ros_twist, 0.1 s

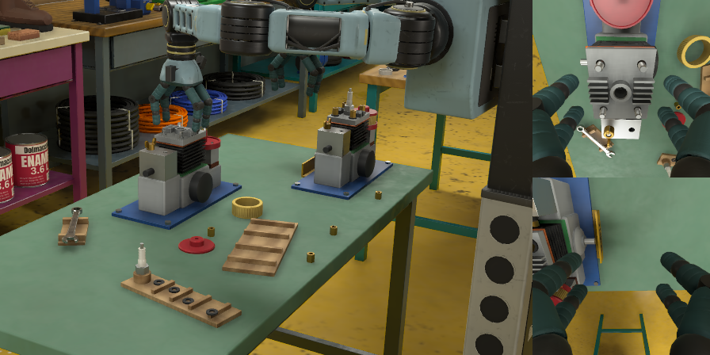R 491 -126 207, 0 -1 -100, 100 7 0, 75, tips 19 -45 131, 19 46 131, -19 46 131, -19 -45 131. L 566 229 184, 0 0 -100, -100 -8 0, 81, tips 19 48 131, 19 -49 131, -19 -49 131, -19 48 131. Base. Camera -489 1617 648, 49 -81 -32, -85 -53 3

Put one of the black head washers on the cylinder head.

right_twist: {linear: {x: 0.000, y: 0.000, z: 0.000}, angular: {x: 0.00, y: 0.00, z: 0.00}}
right_gripper: {position: 0.074}
right_thumb: {thumb_x: 0.000, thumb_y: 0.000, thumb_z: 0.000}
right_index: {index_x: 0.000, index_y: 0.000, index_z: 0.000}
right_middle: {middle_x: 0.000, middle_y: 0.000, middle_z: 0.000}
right_ring: {ring_x: 0.000, ring_y: 0.000, ring_z: 0.000}
left_twist: {linear: {x: -0.001, y: -0.004, z: 0.002}, angular: {x: 0.00, y: 0.00, z: 0.00}}
left_gripper: {position: 0.081}
left_thumb: {thumb_x: 0.000, thumb_y: 0.000, thumb_z: 0.000}
left_index: {index_x: 0.000, index_y: 0.000, index_z: 0.000}
left_middle: {middle_x: 0.000, middle_y: 0.000, middle_z: 0.000}
left_ring: {ring_x: 0.000, ring_y: 0.000, ring_z: 0.000}
cmd_vel: {linear: {x: 0.000, y: 0.000}, angular: {z: 0.00}}
